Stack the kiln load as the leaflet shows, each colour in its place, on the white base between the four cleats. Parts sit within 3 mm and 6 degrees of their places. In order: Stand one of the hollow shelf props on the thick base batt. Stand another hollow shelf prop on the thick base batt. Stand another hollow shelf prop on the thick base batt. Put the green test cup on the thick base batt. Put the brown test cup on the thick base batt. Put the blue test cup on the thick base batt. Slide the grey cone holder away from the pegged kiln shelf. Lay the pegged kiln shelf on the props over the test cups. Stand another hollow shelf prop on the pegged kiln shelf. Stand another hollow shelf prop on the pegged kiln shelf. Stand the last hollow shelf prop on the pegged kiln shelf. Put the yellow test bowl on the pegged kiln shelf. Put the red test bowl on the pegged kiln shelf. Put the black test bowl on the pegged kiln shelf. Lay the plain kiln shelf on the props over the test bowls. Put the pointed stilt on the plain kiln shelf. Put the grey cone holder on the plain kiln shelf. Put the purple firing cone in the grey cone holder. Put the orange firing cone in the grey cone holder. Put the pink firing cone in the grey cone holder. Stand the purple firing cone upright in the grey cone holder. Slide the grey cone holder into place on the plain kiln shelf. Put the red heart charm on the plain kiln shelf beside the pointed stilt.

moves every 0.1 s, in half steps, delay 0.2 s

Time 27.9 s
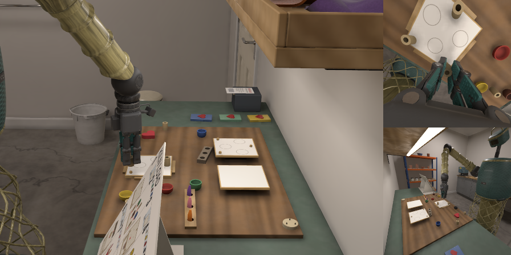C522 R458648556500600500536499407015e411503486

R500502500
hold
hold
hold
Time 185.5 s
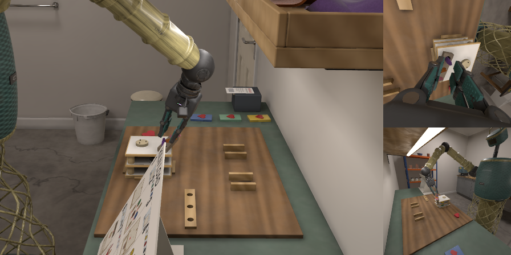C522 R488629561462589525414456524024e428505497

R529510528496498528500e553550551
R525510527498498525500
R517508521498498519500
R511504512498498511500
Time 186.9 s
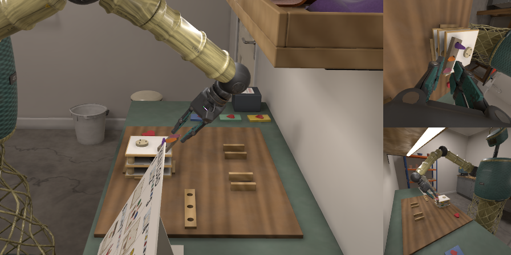C522 R495633569439577520427436524024e443519511

R491502504
R495498503500500498500
R496496501
R496498501497500497500
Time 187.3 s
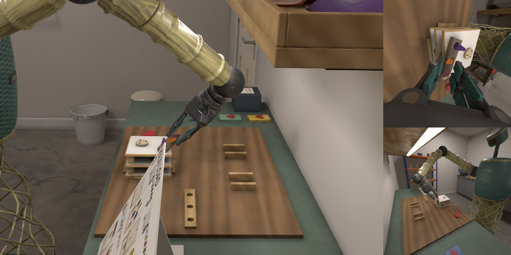C522 R492635570439577521427436524024e442518511

R498498500497500495500
hold
R500498500499500496500
R498498500499500496500
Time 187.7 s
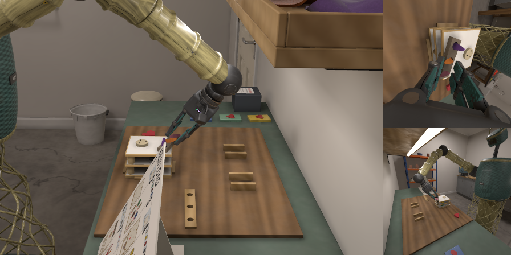C522 R492634570442579519425438525024e441516511

R498498500499500494500
R499498502e495494495
R499498502499500496500e497496495
R498498500499500496500e496492499
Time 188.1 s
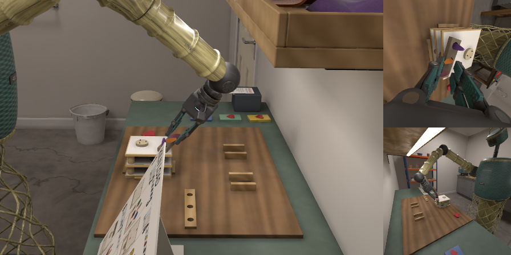C522 R491634570444581519423441525024e440515511

R498498500497500495500e496490501
Re496492501
R499498502499500496500
R498498500499500496500
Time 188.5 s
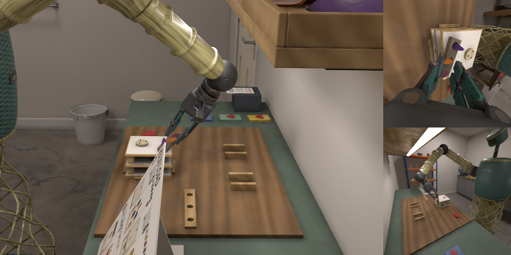C522 R491634570447583517421444526024e439513510

R500498500499500494500
R500498500
R499498502499500496500
R498498500499500496500
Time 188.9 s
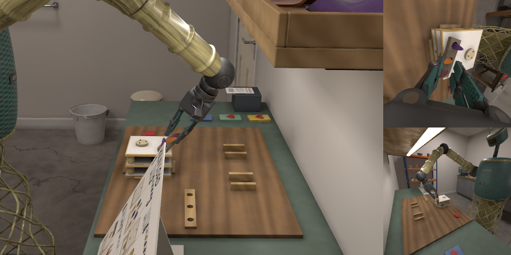C522 R491633570450585517420447526024e438511510

R498498500497500495500
hold
R499496502499500496500
R499498502499500496500
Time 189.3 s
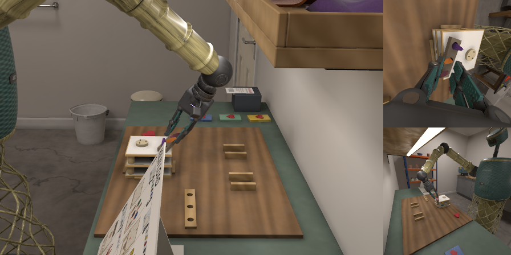C522 R491633570452586516418450527024e437509511

R498498500499500494500
hold
R499498502499500496500
R498498500497500497500
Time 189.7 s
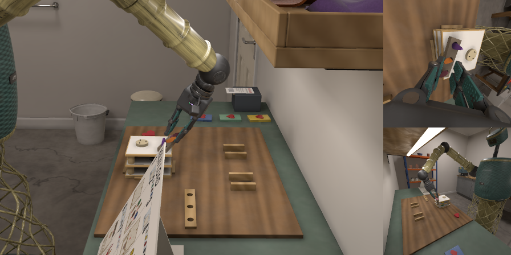C522 R491633571455588515417452527024e436508511

R498498500497500497500
R498498500499500496500
R500498500
R500498500500500498500
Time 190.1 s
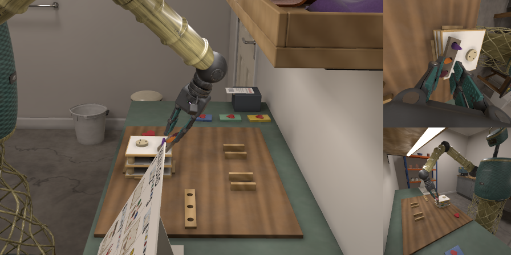C522 R490633571457589514415455528024e435506512

hold
hold
hold
R498500500499500496500
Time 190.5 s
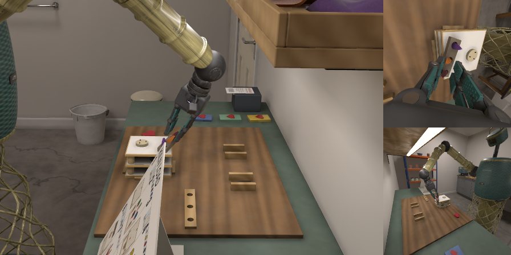C522 R490632571458590514415456528024e435505512

R499500502499500494500
R497498503496500493500
R497498503496500491500
R497498503498500490500e490486500
